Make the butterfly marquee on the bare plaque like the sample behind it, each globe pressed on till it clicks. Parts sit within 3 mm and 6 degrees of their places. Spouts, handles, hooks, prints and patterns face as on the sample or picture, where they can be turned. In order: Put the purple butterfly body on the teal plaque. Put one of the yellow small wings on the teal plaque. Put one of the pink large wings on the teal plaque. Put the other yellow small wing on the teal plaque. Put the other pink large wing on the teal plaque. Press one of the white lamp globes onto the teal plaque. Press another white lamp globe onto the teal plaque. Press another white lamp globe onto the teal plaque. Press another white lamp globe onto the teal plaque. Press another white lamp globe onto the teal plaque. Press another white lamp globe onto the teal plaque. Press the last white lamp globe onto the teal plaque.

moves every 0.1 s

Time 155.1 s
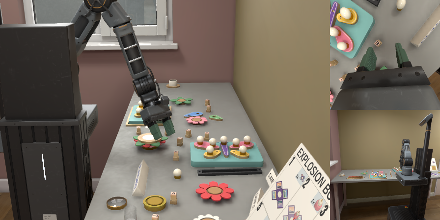C517 R499627582537583458425500434050e445508610

R514503450500513500500
R514505450499512500500
R514507450499511500500
R514510453499508499500
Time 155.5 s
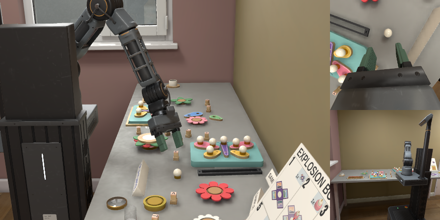C517 R505629560528583452414499449050e450514599

R513513457499505499500
R510511467
R507508478
R504504489
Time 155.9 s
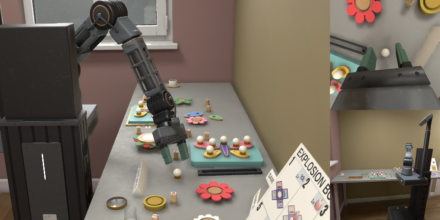C517 R509634545526582450412500453050e454520591

hold
hold
hold
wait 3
R501500500
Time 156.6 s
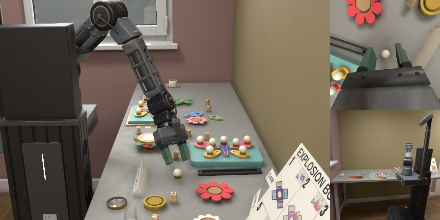C517 R509634544527582450412500453050e454521590

hold
hold
hold
R501513502
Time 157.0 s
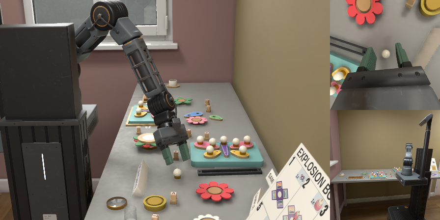C517 R510634544527582450412500453050e454521590

R502526503501500500500
R502527502
R500520500
R500510500
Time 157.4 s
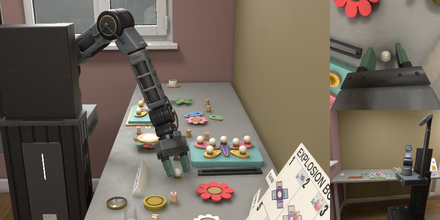C517 R510644545527583451412500453050e459528588

R500503500
hold
R499500500500500500466
R500500500
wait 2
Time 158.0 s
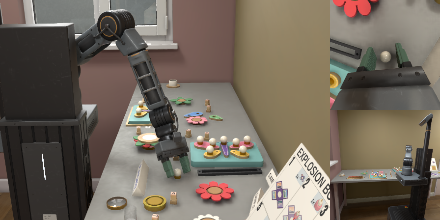C517 R510645545527583450412500453050e459529588

hold
hold
hold
hold
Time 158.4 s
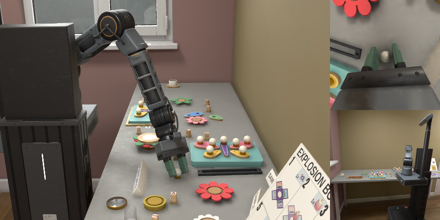C517 R510645545527583450412500453030e459529588

hold
hold
hold
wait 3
R500487500
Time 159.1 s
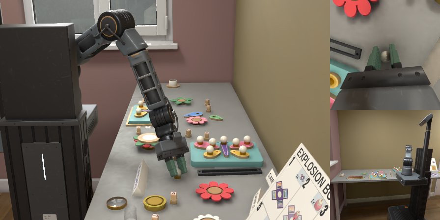C517 R510645545527583450412500453024e459529588

R500472502
R498461510500498500500
R497457519500496500500
R496466533500495501500
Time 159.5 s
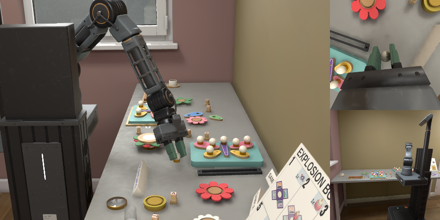C517 R509630549528583451413500450024e452517594

R495479545500493501500
R494490551500491500500
R493498554500491500500
R493502555500491500500
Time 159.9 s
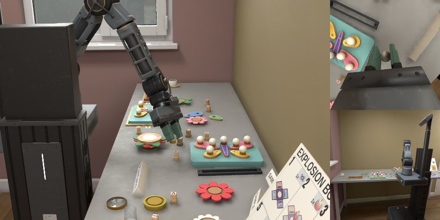C517 R507623571534583455420500440024e446510605

R494502555501490500500
R493501554501490500500
R493502554500490500500
R494502555500490501500
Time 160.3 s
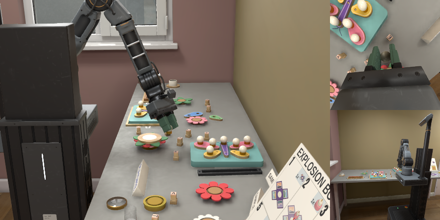C517 R504624595540582460430500429024e444507616

R494501555500489501500
R493501555501489500500
R493502555501489500500
R494501554500489500500
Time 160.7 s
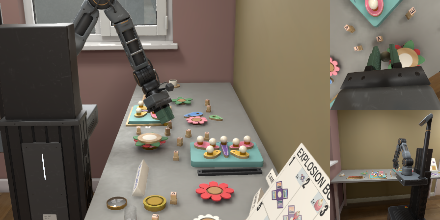C517 R502624620546583467442500418024e442506627

R494501554500489500500
R494501555501490500500
R495501555501490500500
R494501555500490500500
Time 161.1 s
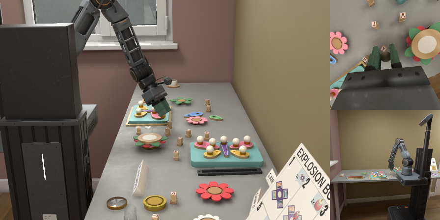C517 R499624641550583474454500411024e439507638

R494501556500490500500
R494501556501490500500
R494502554501491500500
R494504553500492500500
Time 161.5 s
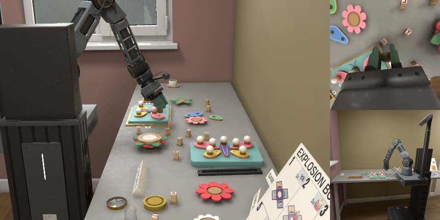C517 R496625669554582482469500405024e437510648

R495508549500493501500
R497514531500495501500
R499517511
R500512502
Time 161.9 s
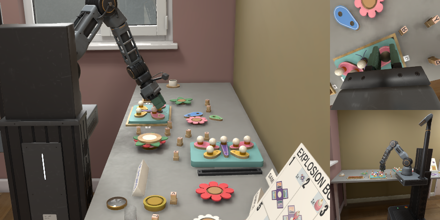C517 R494631683554583486476499403024e438516657

R500504500
hold
hold
hold
hold
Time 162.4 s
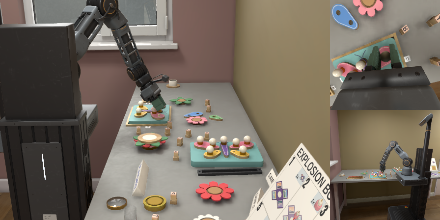C517 R494632683554583486476499403024e438516658

R500502500501500499500
R499504500
R499505500
R500505500
